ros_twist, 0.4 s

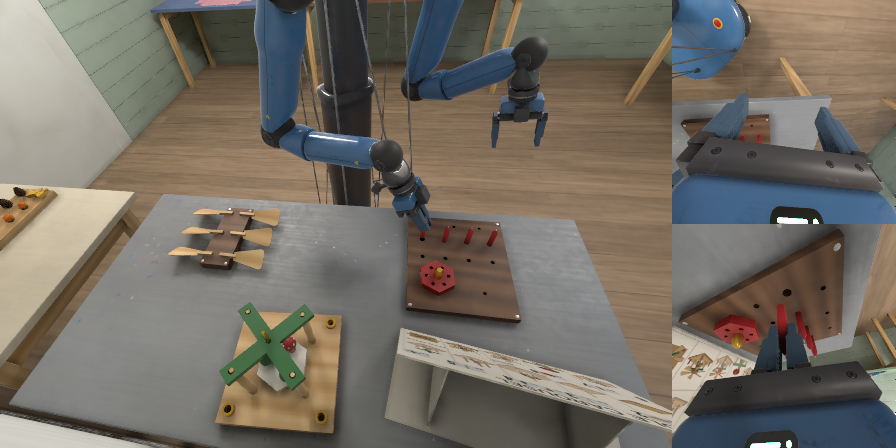R 348 -55 81, 41 29 -86, -57 82 0, 13. L 310 287 173, 19 6 -98, 73 66 18, 94. Base. Camera 717 -487 721, -59 28 -76, 51 86 -8

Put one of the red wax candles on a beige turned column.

right_twist: {linear: {x: 0.094, y: -0.184, z: 0.083}, angular: {x: -0.01, y: 0.00, z: -0.11}}
right_gripper: {position: 0.000}
left_twist: {linear: {x: 0.000, y: 0.000, z: 0.000}, angular: {x: 0.00, y: 0.00, z: 0.00}}
left_gripper: {position: 0.094}
cmd_vel: {linear: {x: 0.000, y: 0.000}, angular: {z: 0.000}}
